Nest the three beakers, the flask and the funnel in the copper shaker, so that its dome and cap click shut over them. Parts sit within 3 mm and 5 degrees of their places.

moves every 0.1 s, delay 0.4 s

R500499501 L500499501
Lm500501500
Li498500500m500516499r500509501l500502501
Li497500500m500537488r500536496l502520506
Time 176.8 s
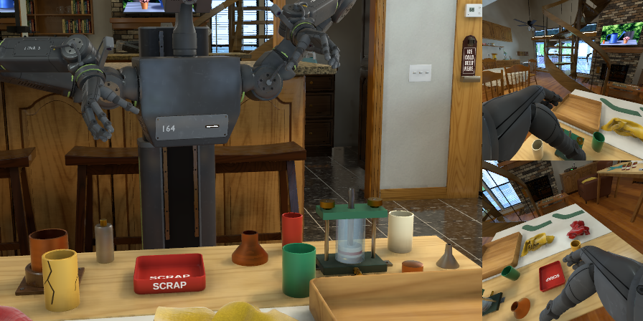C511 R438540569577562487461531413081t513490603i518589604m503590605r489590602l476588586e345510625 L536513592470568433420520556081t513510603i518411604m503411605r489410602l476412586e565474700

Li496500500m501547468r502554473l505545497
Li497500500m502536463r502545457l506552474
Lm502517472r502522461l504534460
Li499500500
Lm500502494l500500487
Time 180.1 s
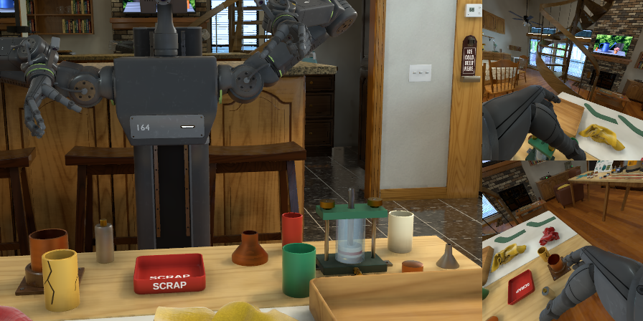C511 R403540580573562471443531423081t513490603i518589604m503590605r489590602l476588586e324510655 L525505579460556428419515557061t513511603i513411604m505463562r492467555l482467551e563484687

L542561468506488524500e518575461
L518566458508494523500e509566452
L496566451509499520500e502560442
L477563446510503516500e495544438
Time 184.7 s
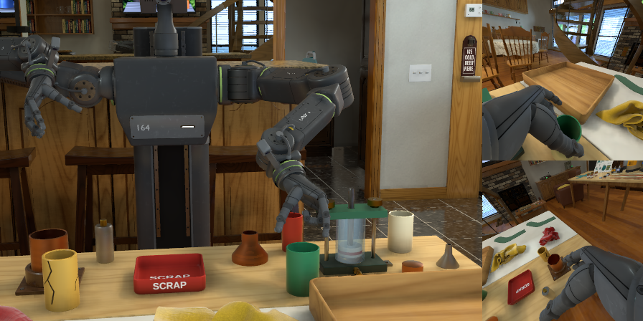C511 R403540580573562471443531424081t513490603i518589604m503590605r489590602l476588586e324510655 L526585521474572435407501537051t513504604i513417605m505463562r492467555l482467551e551529619

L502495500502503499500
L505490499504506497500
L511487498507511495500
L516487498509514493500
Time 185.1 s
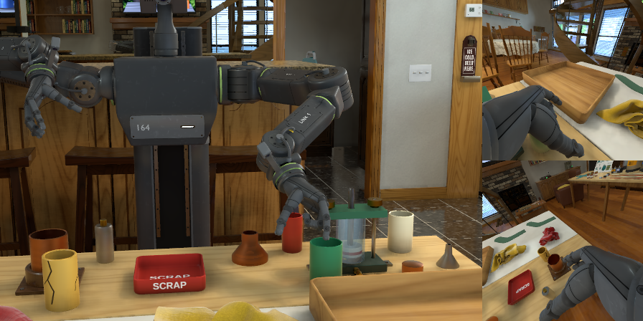C511 R403540580573562471443531424081t513490603i518589604m503590605r489590602l476588586e324510655 L526585521474572435407501537051t513504604i513417605m505463562r492467555l482467551e552530619

L520490500511517492500
L521493502512518491500
L520498506512518491500
L518501509512518490500
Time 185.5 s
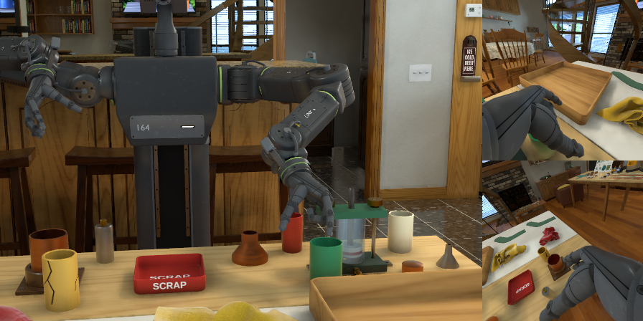C511 R403540580573562471443531424081t513490603i518589604m503590605r489590602l476588586e324510655 L529582520472577443412502547051t513504604i513417605m505463562r492467555l482467551e553527621

L516504512512518491500e504491505
L513506514512517491500
L510507513510514493500
L507508511507511494500
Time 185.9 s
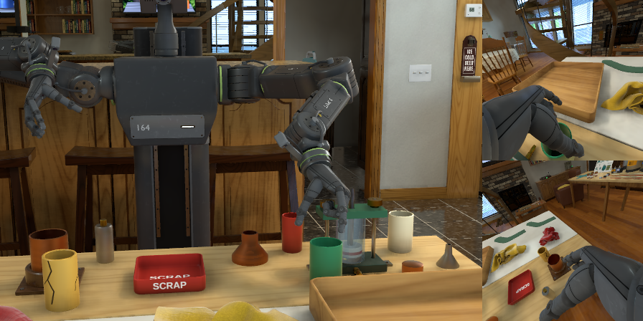C511 R403540580573562471443531424081t513490603i518589604m503590605r489590602l476588586e324510655 L535582522470586459422503562051t513504604i513417605m505463562r492467555l482467551e555524623

L504506508504507496500
L502503504
hold
hold
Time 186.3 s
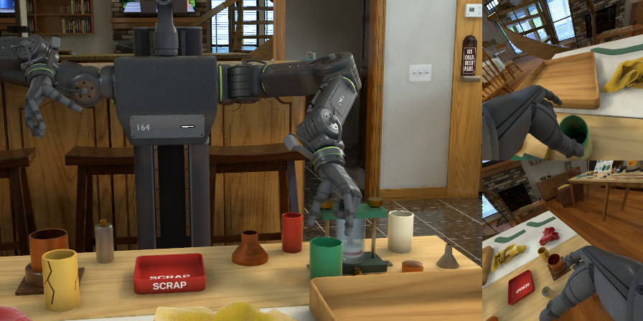C511 R403540580573562471443531424081t513490603i518589604m503590605r489590602l476588586e324510655 L540584527473594477436501577051t513504604i513417605m505463562r492467555l482467551e557521625

hold
L497506499501499500500
L495513498501498500500
L494516497
L496515498
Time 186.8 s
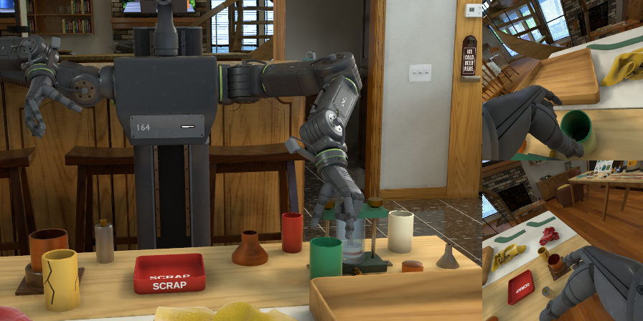C511 R403540580573562471443531424081t513490603i518589604m503590605r489590602l476588586e324510655 L540585527474594479438500579051t513504604i513417605m505463562r492467555l482467551e557521625

L498509500
hold
hold
hold
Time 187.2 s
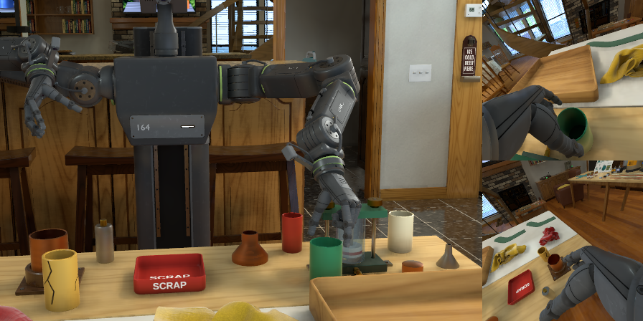C511 R403540579573562471443531424081t513490603i518589604m503590605r489590602l476588586e324510655 L539589526475595480437500578051t513504604i513417605m505463562r492467555l482467551e555523623

L499500500t500494500i500507500
Lt500488500i500513500
L498499500t500488500i500513500
L499499500t500488500i500507500
Lt500498500
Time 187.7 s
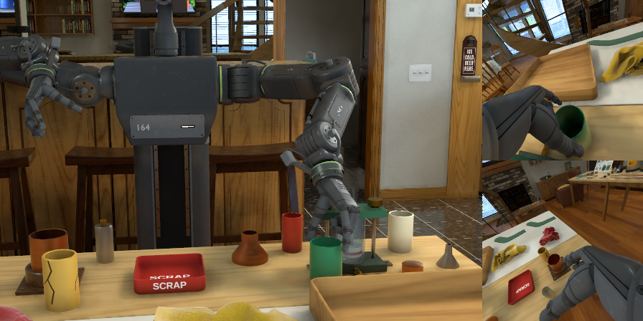C511 R403540580573562471443531424081t513490603i518589604m503590605r489590602l476588586e324510655 L539591526475595480437500578051t513504604i513417605m505463562r492467555l482467551e555524623

Lt500492500i500511500m500500498r500499499l500500498
Lt501486499i501518499m500500497r500500497l501500498
Lt501483499i501519499
L500495501t501481499m500500497r500500498l501499498
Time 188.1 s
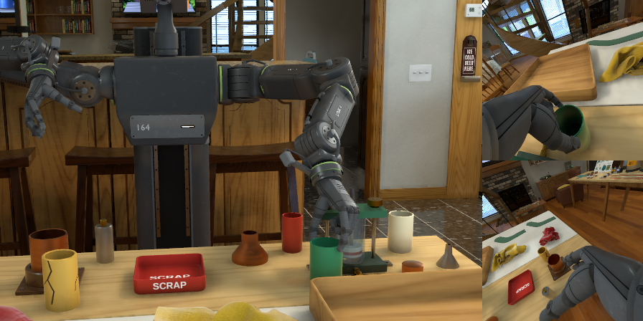C511 R403540580573562471443531424081t513490603i518589604m503590605r489590602l476588586e324510655 L538591526475595480437500578037t513495604i513426605m505463562r492467555l482467551e554524622

L500488501m500500497r500500498
L494478501500501500500r500500498l501500498
L484468502500502500500i502518498m500500497r500500498l500500498e498482501
L468462503500505500500
L451460503500507500500m500500498r500500498l500500498
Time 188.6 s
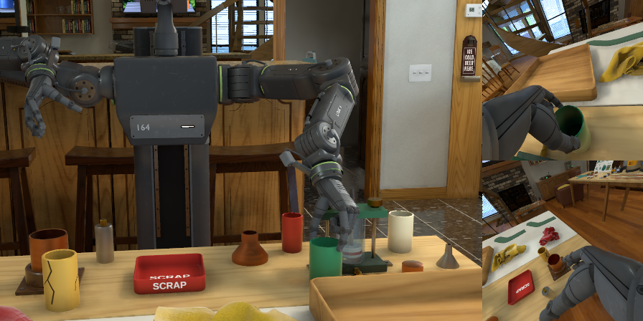C511 R403540580573562471443531424081t513490603i518589604m503590605r489590602l476588586e324510655 L538591526475595480437500578037t513495604i513429605m505463559r492466553l482467548e554524622

L436463504500509500500i501518498m500500498r500500498
L428467504501510500500e478482486
L423472504500510500500m500499498r500499498l500499499e472482483
L422476505500511500500e468484481
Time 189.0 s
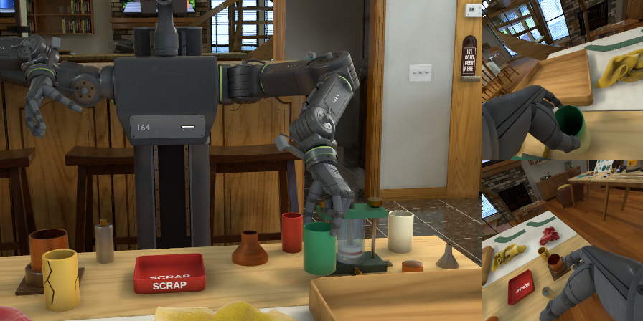C511 R403540580573562471443531424081t513490603i518589604m503590605r489590602l476588586e324510655 L534582526474595480439500579037t512495605i513429606m505463556r492466551l482467546e554520623

L421480505500512501500e466487481
L420482505500513501500e463490480
L420484504500513501500r500499499l500499499e459492480
L420486504500513500500e455495480
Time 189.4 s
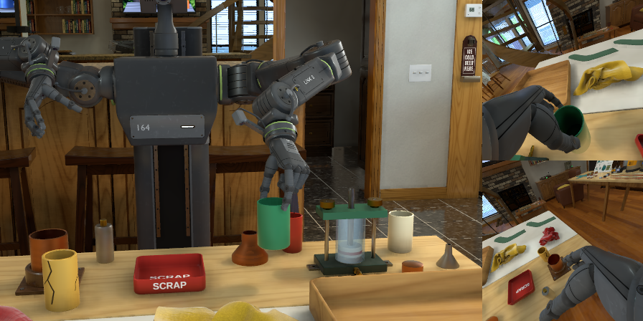C511 R403540580573562471443531424081t513490603i518589604m503590605r489590602l476588586e324510655 L511571527473595483448500585037t512495605i513429606m505463554r492466549l482467544e548513619

L420488505500512500500e452498481
L419489505500512500500e449500483
L419491505500512501500e447503485
L419493505500512501500e443505487
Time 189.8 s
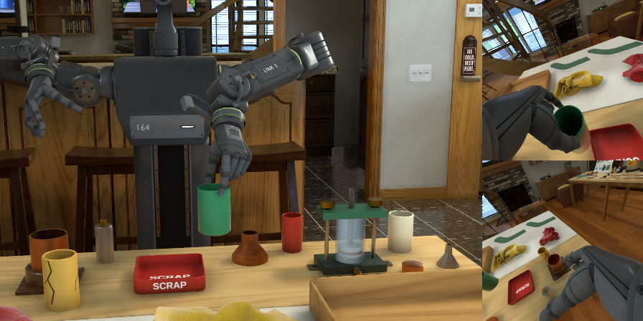C511 R403540580573562471443531424081t513490603i518589604m503590605r489590602l476588586e324510655 L480564528470595488462499592037t512495605i513429606m505462553r492465547l482465543e532508611

L419496505499512501500e441509490
L419497505499511501500e437516492
L421500504499510501500e435528494
L426505504499508501500e435536498
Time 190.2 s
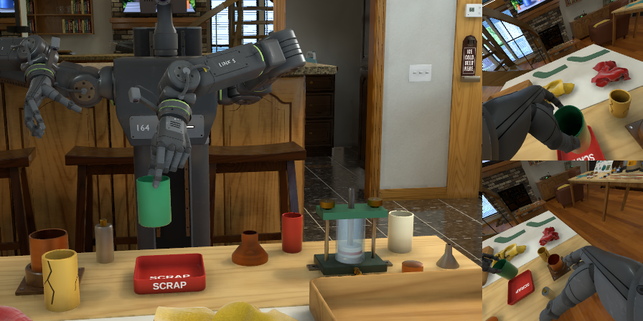C511 R403540580573562471443531424081t513490603i518589604m503590605r489590602l476588586e324510655 L456561529469595492474499596037t512495605i513429606m505462553r492465547l482465543e519508606

L439510504500507501500e442538502
L456513504e454532505
L474512503499503500500e469524504
L488508502499501500500
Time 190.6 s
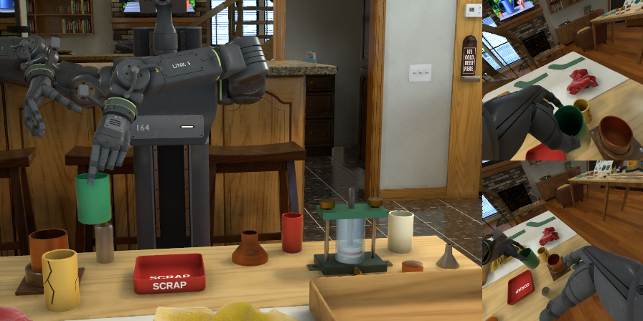C511 R403540580573562471443531424081t513490603i518589604m503590605r489590602l476588586e324510655 L428560530468595496487499599037t512495605i513429606m505462553r492465547l482465543e498513603

L497503501
hold
hold
hold
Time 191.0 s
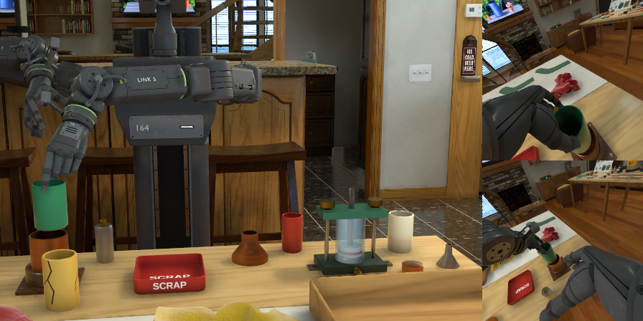C511 R403540580573562471443531424081t513490603i518589604m503590605r489590602l476588586e324510655 L410564531468595499493499600037t512495605i513429606m505462553r492465547l482465543e482523604

hold
hold
L503499501
hold
